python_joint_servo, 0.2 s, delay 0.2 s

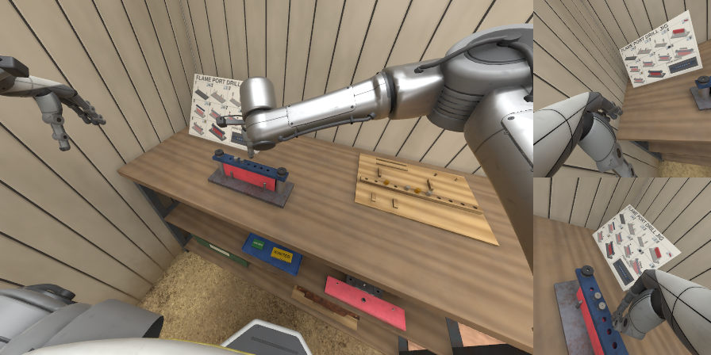R joints 108 23 -92 102 66 -63 89, 598 191 158, -1 0 -100, 92 40 -1, 3, tips 16 37 134, 17 63 135, 7 49 68, -11 46 60. L joints -10 82 49 129 79 -102 46, 415 563 283, 0 0 -100, -94 -35 0, 104, tips 9 10 133, 25 -112 135, 6 -113 135, -11 -113 131. Torso joints 658. Base. Camera 134 24 510, 70 17 -69, 24 -97 0
right.servo_j([1.879, 0.402, -1.604, 1.783, 1.149, -1.094, 1.552])
right.gripper.move(0.003)
right.move_thumb(0.016, 0.037, 0.134)
right.move_index(0.017, 0.063, 0.135)
right.move_middle(0.007, 0.049, 0.068)
right.move_ring(-0.011, 0.046, 0.060)
left.servo_j([-0.180, 1.423, 0.864, 2.259, 1.376, -1.777, 0.797])
left.gripper.move(0.104)
left.move_thumb(0.009, 0.010, 0.133)
left.move_index(0.025, -0.112, 0.135)
left.move_middle(0.006, -0.113, 0.135)
left.move_ring(-0.011, -0.113, 0.131)
torso.move(0.658)
base.move(0.000, 0.000, 0.000)

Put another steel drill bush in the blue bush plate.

right.servo_j([1.865, 0.377, -1.610, 1.771, 1.120, -1.092, 1.572])
right.gripper.move(0.000)
right.move_thumb(0.017, 0.048, 0.131)
right.move_index(0.019, 0.053, 0.132)
right.move_ring(-0.011, 0.045, 0.061)
left.servo_j([-0.180, 1.422, 0.865, 2.259, 1.376, -1.777, 0.797])
